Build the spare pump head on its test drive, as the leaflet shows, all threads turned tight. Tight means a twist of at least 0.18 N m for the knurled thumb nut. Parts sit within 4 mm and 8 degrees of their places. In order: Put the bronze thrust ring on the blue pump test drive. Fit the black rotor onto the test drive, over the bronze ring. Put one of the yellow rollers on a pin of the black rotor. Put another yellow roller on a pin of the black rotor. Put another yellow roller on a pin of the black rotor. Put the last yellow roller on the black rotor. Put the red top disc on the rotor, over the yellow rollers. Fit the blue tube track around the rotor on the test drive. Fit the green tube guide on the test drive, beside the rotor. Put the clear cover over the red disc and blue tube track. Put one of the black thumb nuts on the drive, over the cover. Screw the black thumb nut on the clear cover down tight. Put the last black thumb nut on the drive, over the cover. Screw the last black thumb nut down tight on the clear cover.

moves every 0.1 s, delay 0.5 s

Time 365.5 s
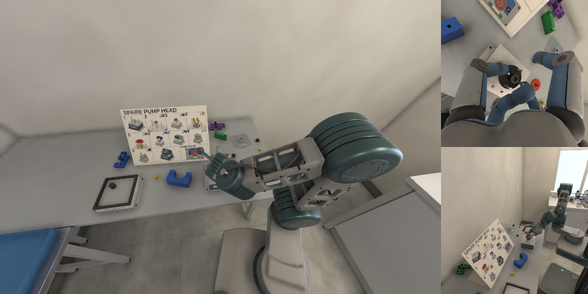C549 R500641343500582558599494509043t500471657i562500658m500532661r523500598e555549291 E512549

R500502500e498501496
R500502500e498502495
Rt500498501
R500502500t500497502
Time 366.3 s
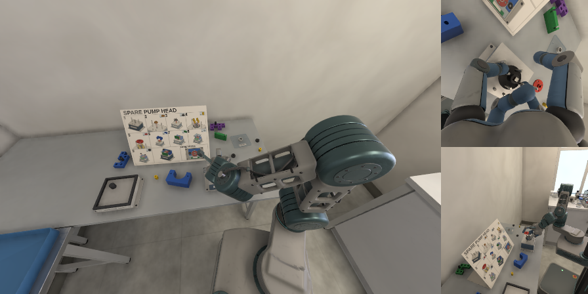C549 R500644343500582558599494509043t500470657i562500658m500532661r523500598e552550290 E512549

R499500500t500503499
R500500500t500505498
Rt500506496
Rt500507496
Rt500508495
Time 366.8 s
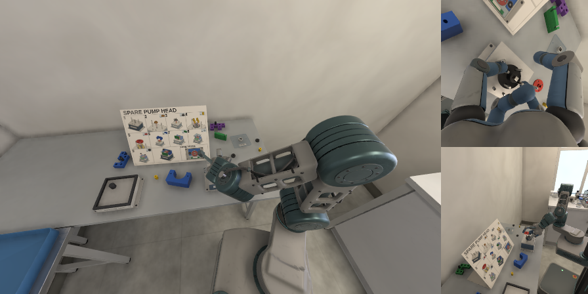C549 R501645343500582558599494509044t500468659i562500658m500531661r523500598e553550289 E512549

Rt500508496
Rt500495498m500508500
Rt500488499m500507499
Rt500486500
Rt500482502m500508500
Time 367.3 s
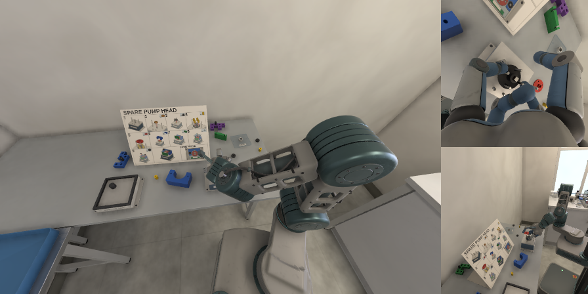C549 R501645343500582558599494509043t500469656i562500658m500531661r523500598e553550289 E512549

Rt500481505m500512502
Rt500486505m500515503
hold
hold
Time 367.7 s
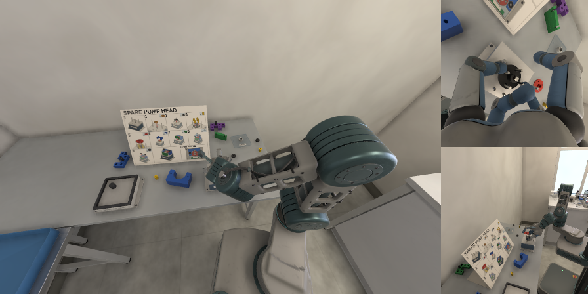C549 R501645343500582558599494509049t500465654i562500658m500532659r523500598e553550289 E512549

hold
hold
R497496500t500500501m500505503
R496490498m500506503
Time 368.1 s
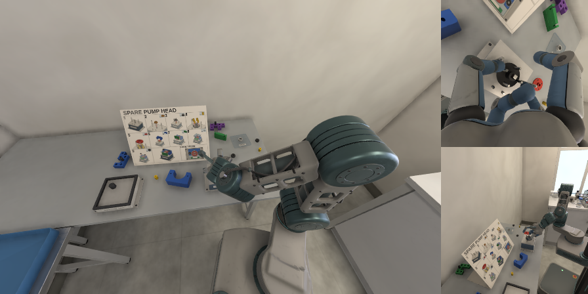C549 R501644342500582558599494508051t500462656i562500658m500533659r523500598e553550289 E512549

R493480494500498501500t500500502m500506503
R490476489499496502500t500498502m500507502
R476489483496490504500t500498501m500501500
R463504479494484506500t500499499m500500498
R472507486495488504500m500502498
R490503495m500503498
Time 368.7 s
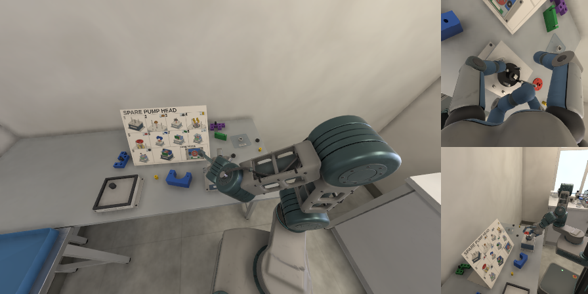C549 R501641341500582558599494509054t500464657i562500658m500537661r523500598e556549289 E512549

R499500499m500501498
Rm500499498
Rm500498498
R487504493499495503500m500498498
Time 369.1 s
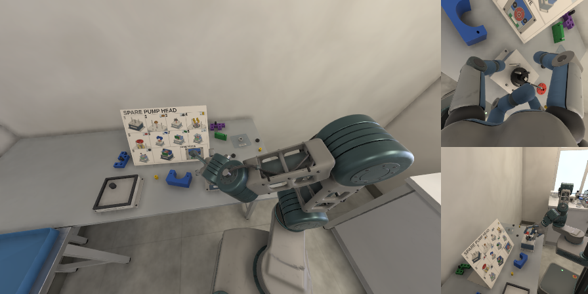C549 R489638334486584552597501525059t500462658i562500658m500539661r524500598e557549289 E512549

R469510484497487507500
R454514482498482510500
R447515486501482511500
R445514493505484512500
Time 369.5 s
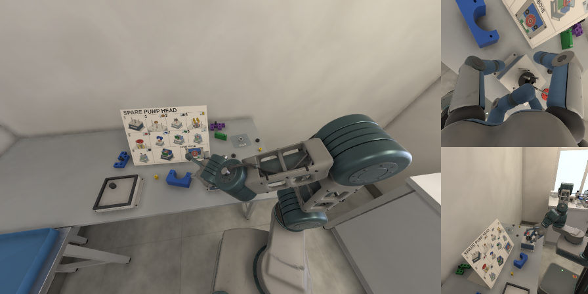C549 R488639333485585550596502526060t500462657i562500658m500540659r524500598e557549289 E512549

R445512498508485514500
R450510502509488513500
R457508505510491511500
R464506507509494510500
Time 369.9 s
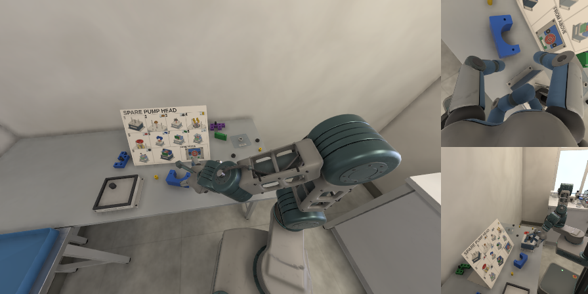C549 R470644327464583544587513547058t500461657i562500658m500539657r524500598e550550290 E512549

R472504507508496508500
R481503505506497506500
R488502503504498504500
R494501502502499502500
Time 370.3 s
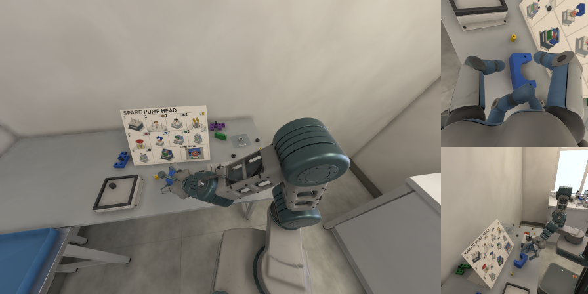C549 R448648327443569545575520563058t500461657i562500658m500539657r524500598e534553290 E512549

hold
hold
Rt500504500m500496500
Rt500514500m500493501
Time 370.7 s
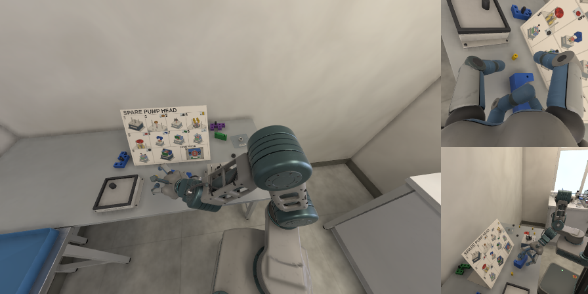C549 R438650330435560547570521568058t500461657i562500658m500539657r524500598e525557290 E512549

hold
Rt500510500m500493501
Rm500491500
Rm500492499
hold
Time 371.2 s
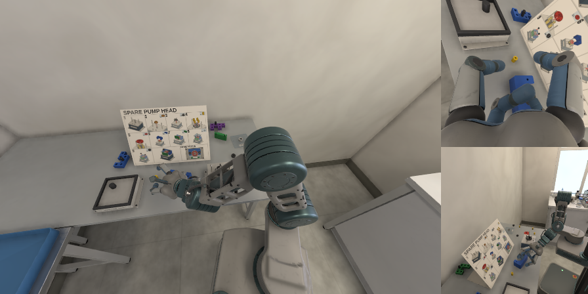C549 R438650330435559548570521569055t500463657i562500658m500537657r524500598e524557290 E512549

hold
hold
R496501503499500498500
R492503506498500495500
